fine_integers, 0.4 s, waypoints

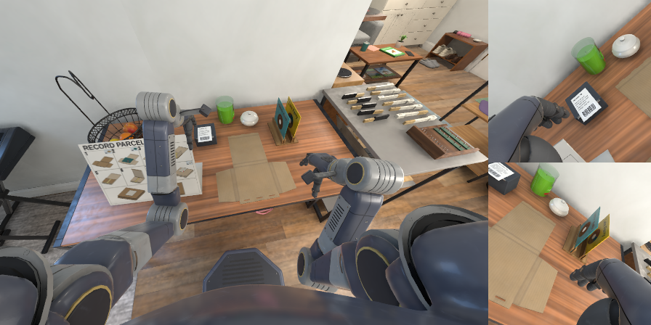R 349 -247 268, 0 0 -100, 100 0 0, 96, tips 15 -12 123, 21 106 124, 4 106 125, -13 107 122, -28 104 102. L 554 146 299, 0 0 -100, -100 0 0, 96, tips 15 12 123, 21 -106 124, 4 -106 125, -13 -107 122, -28 -104 102. Base. Camera 105 -7 743, 57 -5 -82, -9 -100 0
34907,-24674,26843,-22211,-22204,6,9600,1492,-1200,12307,2112,10562,12425,393,10631,12533,-1256,10666,12164,-2816,10434,10224,55365,14644,29920,22211,-22211,-13,9600,1501,1198,12309,2113,-10566,12424,401,-10620,12530,-1257,-10691,12154,-2817,-10436,10223,0,0,0

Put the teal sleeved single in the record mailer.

34775,-24508,26884,-22211,-22204,6,9600,1492,-1200,12307,2112,10562,12425,393,10631,12533,-1256,10666,12164,-2816,10434,10224,55233,14815,30005,22211,-22211,-13,9600,1501,1198,12309,2113,-10566,12424,401,-10620,12530,-1257,-10691,12154,-2817,-10436,10223,806,-637,40
